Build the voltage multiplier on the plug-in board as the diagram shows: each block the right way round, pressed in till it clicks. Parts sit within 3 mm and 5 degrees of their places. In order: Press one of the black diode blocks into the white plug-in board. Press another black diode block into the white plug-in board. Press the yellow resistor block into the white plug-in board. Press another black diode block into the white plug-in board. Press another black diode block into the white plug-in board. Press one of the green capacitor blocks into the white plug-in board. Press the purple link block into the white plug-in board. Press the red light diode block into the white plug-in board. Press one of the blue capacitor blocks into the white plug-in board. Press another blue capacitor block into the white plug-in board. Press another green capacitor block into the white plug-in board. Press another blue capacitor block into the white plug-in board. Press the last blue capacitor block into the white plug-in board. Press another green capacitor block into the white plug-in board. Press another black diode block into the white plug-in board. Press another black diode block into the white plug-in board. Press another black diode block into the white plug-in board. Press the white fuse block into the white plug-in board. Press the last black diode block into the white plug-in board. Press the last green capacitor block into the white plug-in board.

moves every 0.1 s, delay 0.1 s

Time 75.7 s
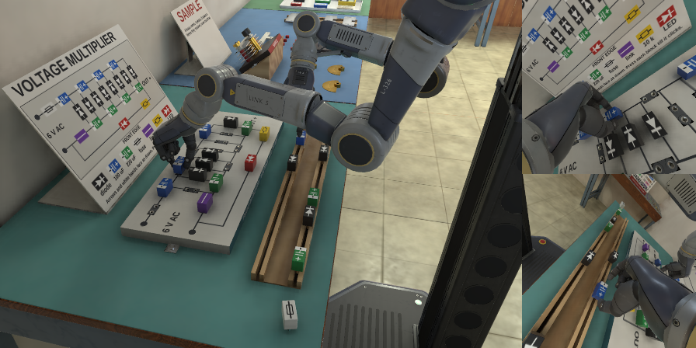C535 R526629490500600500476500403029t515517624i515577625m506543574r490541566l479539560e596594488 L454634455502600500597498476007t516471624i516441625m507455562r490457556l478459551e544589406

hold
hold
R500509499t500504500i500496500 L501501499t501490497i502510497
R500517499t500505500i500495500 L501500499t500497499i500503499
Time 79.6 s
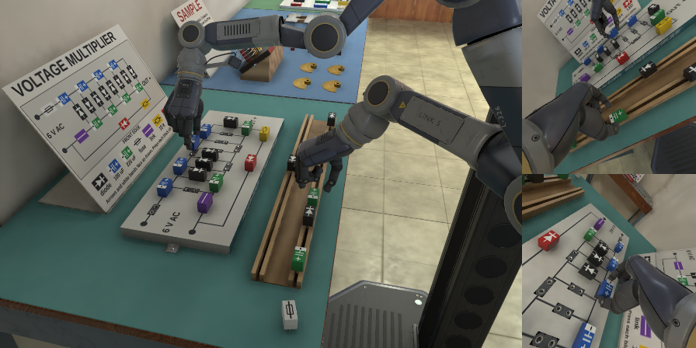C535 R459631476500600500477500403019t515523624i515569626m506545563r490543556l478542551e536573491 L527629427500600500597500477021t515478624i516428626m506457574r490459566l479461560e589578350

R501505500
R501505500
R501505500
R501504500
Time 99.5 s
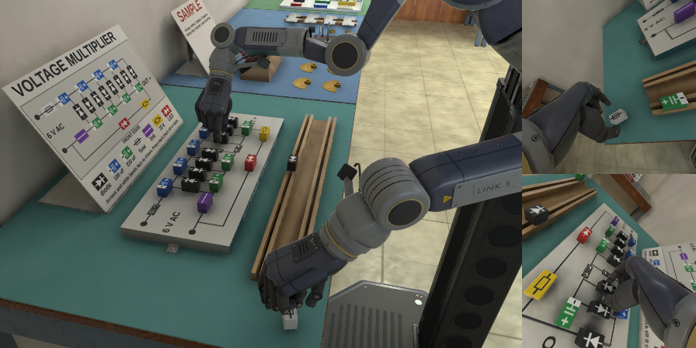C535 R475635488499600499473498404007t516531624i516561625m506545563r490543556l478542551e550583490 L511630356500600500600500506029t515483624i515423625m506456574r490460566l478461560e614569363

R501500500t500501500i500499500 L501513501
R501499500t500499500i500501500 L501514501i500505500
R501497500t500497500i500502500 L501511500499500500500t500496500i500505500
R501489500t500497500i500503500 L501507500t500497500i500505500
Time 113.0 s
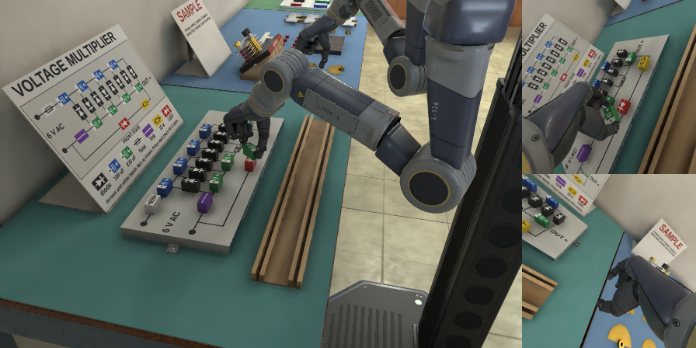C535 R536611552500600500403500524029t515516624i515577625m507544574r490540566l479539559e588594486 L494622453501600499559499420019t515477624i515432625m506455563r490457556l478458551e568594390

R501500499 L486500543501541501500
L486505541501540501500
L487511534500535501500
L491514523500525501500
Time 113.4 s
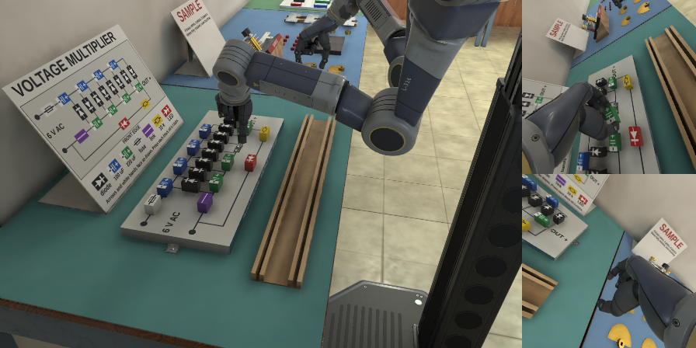C535 R537612552500600500403500524029t515516624i515577625m507544574r490540566l479539559e588594486 L489623473501600500503500400019t515477624i515432625m506455563r490457556l478458551e555587419

L496514513501515501500
L500511505501507501500
L501506501
L501503499
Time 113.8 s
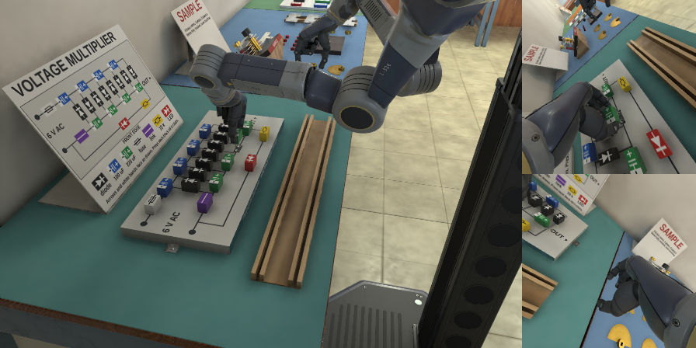C535 R536611552500600500403500524029t515516624i515577625m507544574r490540566l479539559e589594486 L486629480500600500476500403019t515477624i515432625m506455563r490457556l478458551e546581425

hold
hold
hold
hold
hold
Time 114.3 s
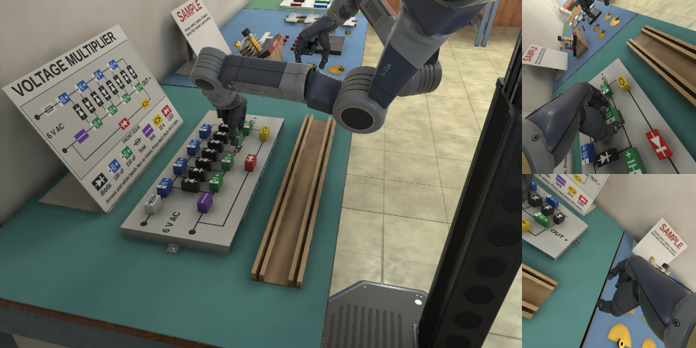C535 R537612552500600500403500524029t515516624i515577625m507544574r490540566l479539559e588594486 L486630480500600500476500403019t515477624i515432625m506455563r490457556l478458551e546581425

L501499498
R500499498
L501499498
hold
R501499499
hold
L501500499
L501501500
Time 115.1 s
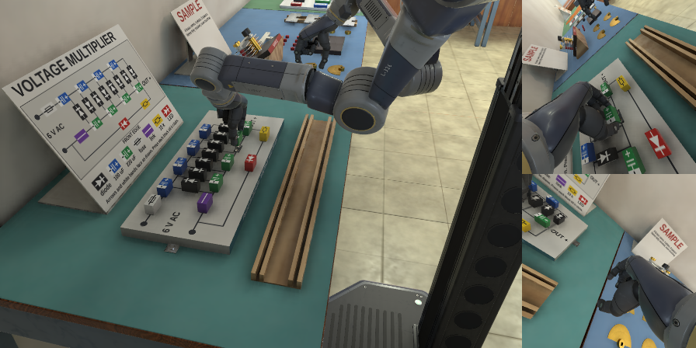C535 R536611552500600500403500524029t515516624i515577625m507544574r490540566l479539559e589594486 L486630480500600500476500403019t515477624i515432625m506455563r490457556l478458551e546582425

L502501500
L502499500500499500500
L502501500
L501503499
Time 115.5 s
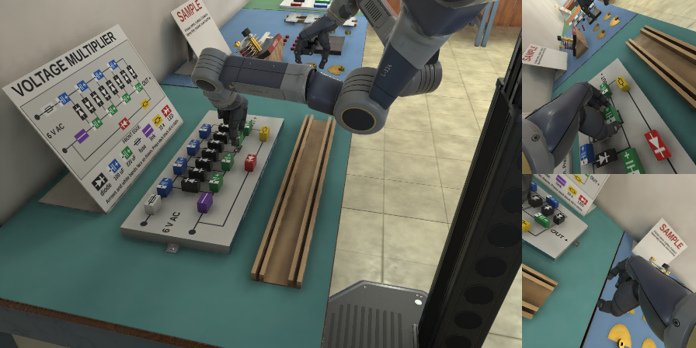C535 R536611552500600500403500524029t515516624i515577625m507544574r490540566l479539559e589594486 L486630480500600500477500403019t515477624i515432625m506455563r490457556l478458551e546582425

L501505499
L501505499
L501505499
L500504499
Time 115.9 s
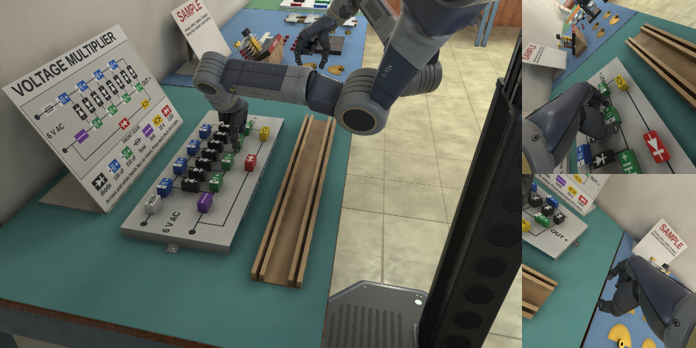C535 R536611552500600500403500524029t515516624i515577625m507544574r490540566l479539559e589594486 L487633480500600500477500403019t515477624i515432625m506455563r490457556l478458551e546582425

L500504499
L501504499
L501503499
hold
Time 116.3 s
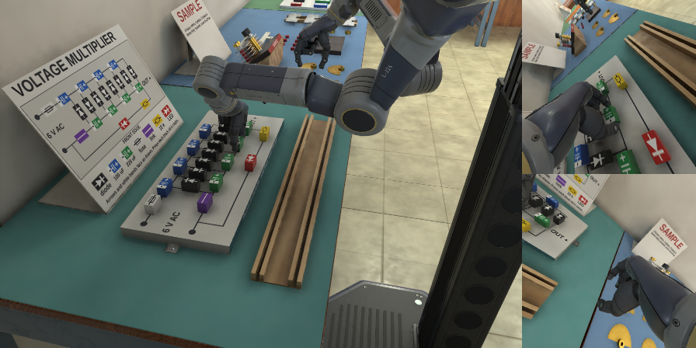C535 R536611552500600500403500524029t515516624i515577625m507544574r490540566l479539559e589594486 L487634480500600500477500403019t515477624i515432625m506455563r490457556l478458551e546582424

hold
L501501499t501490498i501509498
L501500499t500497500i500503500
L501499499t500501500i500499500
L501497499t500502500i500498500
L501489499t500503500i500497500
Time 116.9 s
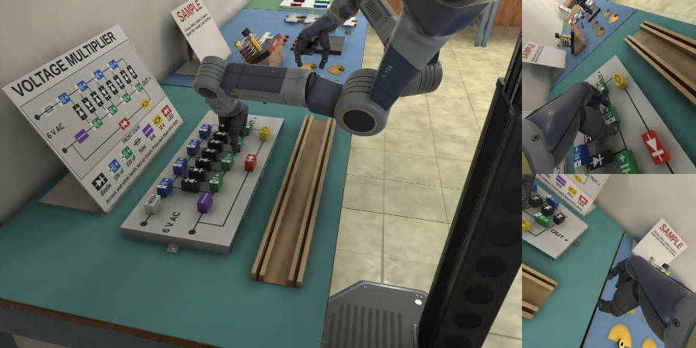C535 R536611552500600500403500524029t515516624i515577625m507544574r490540566l479539559e588594486 L487634480500600500477500403021t515479624i515431626m506455563r490457556l478458551e546582424

L501480497t500504500i500495500m500500501e501497505
L501478491500496500500t500512500i500487500m500501505r500501502l500501501
L503480482500490500500i500487500m500502507r500502506l501502505
L505479467500483499500m500502508r500502504l500502504
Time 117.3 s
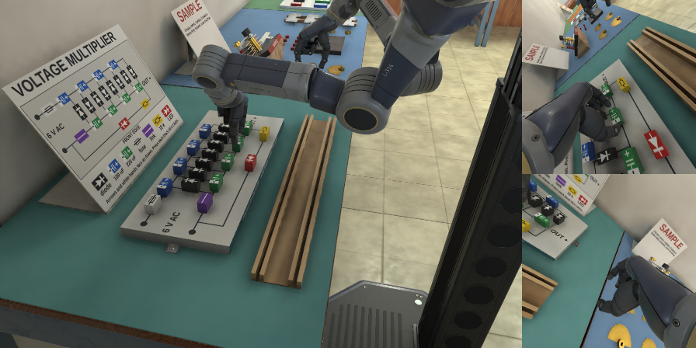C535 R536611552500600500403500524029t515516624i515577625m507544574r490540566l479539559e589594486 L487628479500600500480500402029t515484625i515424626m506455564r490457556l478459551e548582425

L506476456500477499500m500500506r500503504l501501506
L506478449500473500500m500500504r500501505
L506482445500471500500i500499500l501500504
L506485444500470500500l500500502
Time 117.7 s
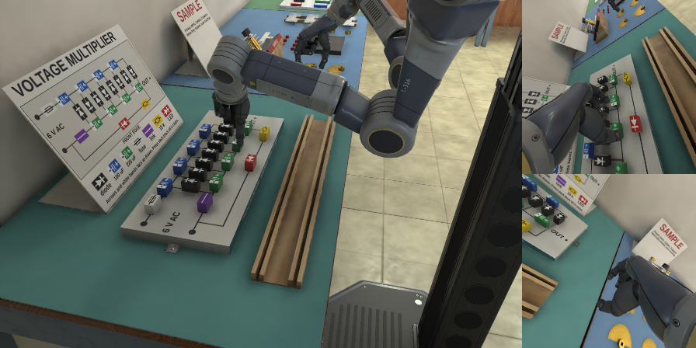C535 R536611552500600499403500524029t515516624i515577625m507544574r490540566l479539559e589594486 L489618461500600500513500401041t515492624i515415626m506457573r490461562l479461557e558589414

L507486445500470499500m500500501r500500502
L507486445500471499500r500500501l500500501
L506486445500471500500
L506487450500473500500
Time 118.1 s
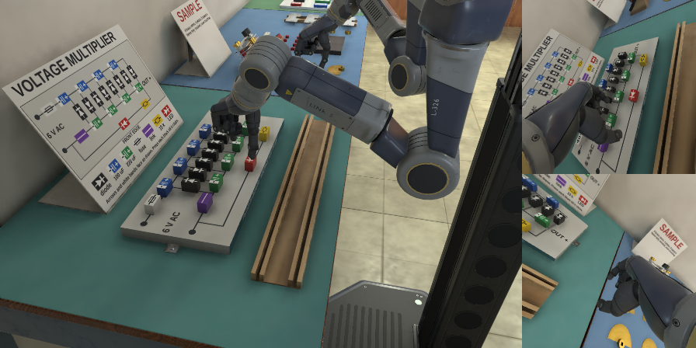C535 R536611552500600499403500524029t515516624i515577625m507544574r490540566l479539559e588594486 L491611437500600500555500417041t515492624i515415626m506457574r490460566l478461559e568594390

L506487457500477500500e512493456
L504487469500483499500e507495474
L503489481500489499500e503498491
L502494491
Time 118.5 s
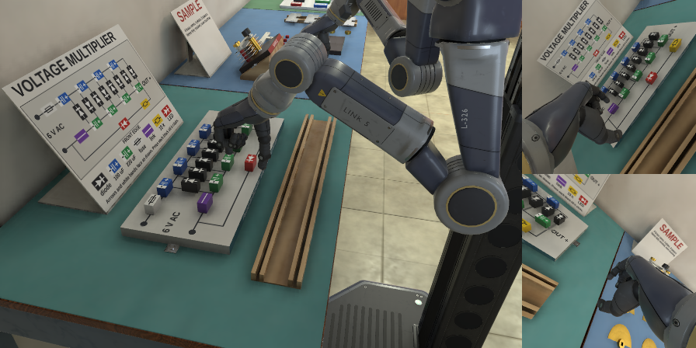C535 R536611551500600500403500524029t515516624i515577625m507544574r490540566l479539559e588594486 L493605418500600501581501441041t515492624i515415626m506457574r490460566l479461560e573591371

L501498497499499500500
hold
hold
hold
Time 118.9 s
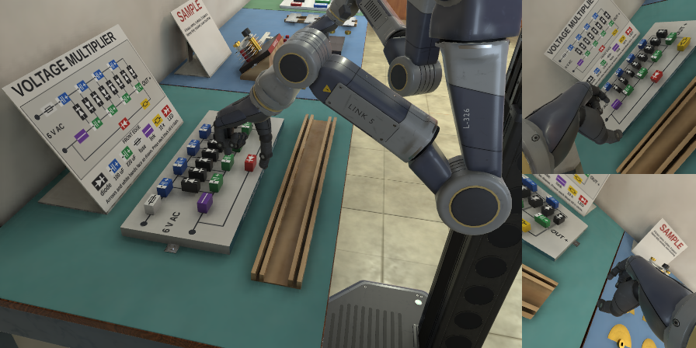C535 R536611552500600500403500524029t515516624i515577625m507544574r490540566l479539559e588594486 L493604416500600500583500445041t515492624i515415626m506457574r490460566l479461560e573591370

hold
hold
hold
L501500500
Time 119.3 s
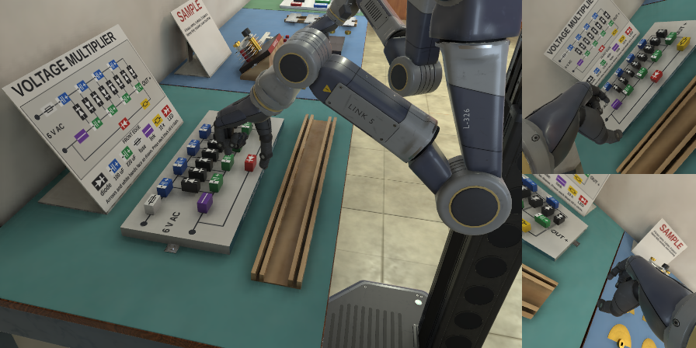C535 R536611552500600500403500524029t515516624i515577625m507544574r490540566l479539559e588594486 L493604416500600500583500444041t515492624i515415626m506457574r490460566l479461560e573591370

hold
hold
hold
hold
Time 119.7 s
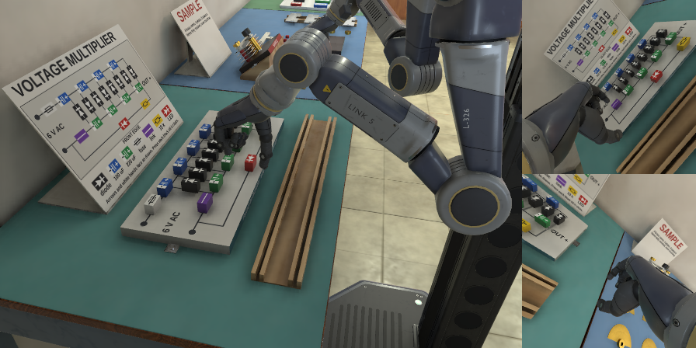C535 R536611552500600500403500524029t515516624i515577625m507544574r490540566l479539559e588594486 L493604416500600500583500444041t515492624i515415626m506457574r490460566l479461560e573591370

done
